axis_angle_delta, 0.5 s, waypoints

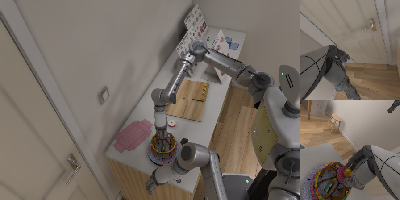R 594 -137 217, 1 -1 -100, -4 100 -1, 31, tips 15 27 134, 26 74 136, 7 75 135, -11 44 71. L 569 249 414, 0 0 -100, -96 -29 0, 104, tips 9 10 133, 25 -112 135, 6 -113 135, -11 -113 131. Base. Camera 531 625 1310, 11 -68 -73, -99 -8 -7

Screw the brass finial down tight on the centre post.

right position: -0.1 0.2 0.0; rotation: 0.00 0.01 1.00 60.7; thumb: 0.0 -0.1 0.0; middle: 0.0 0.0 0.0; ring: 0.0 0.0 0.1
left position: 0.0 0.1 0.0; rotation: -0.11 0.99 0.09 0.1
base: 0.0 0.0 0.0
